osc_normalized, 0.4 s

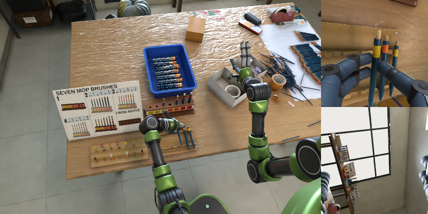R 598 -462 1160, 88 -41 26, -23 11 97, 126, tips 0 -75 146, 12 74 147, -12 74 147. L 548 -101 835, -2 -45 -89, -40 -81 43, 5, tips 0 12 145, 12 -10 146, -12 -10 147. Base. Camera 195 296 1912, 41 -32 -85, -57 -82 3

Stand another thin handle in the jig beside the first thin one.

[0.000, 0.000, 0.000, 0.000, 0.000, 0.000, -1.00, 0.000, 0.000, 0.000, 0.000, 0.000, 0.000, 0.000, 0.000, 0.000, 0.198, 0.064, 0.232, -0.059, -0.430, 0.126, 1.00, 0.000, 0.000, 0.000, 0.000, 0.000, 0.000, 0.000, 0.000, 0.000, 0.000, 0.000, 0.000]
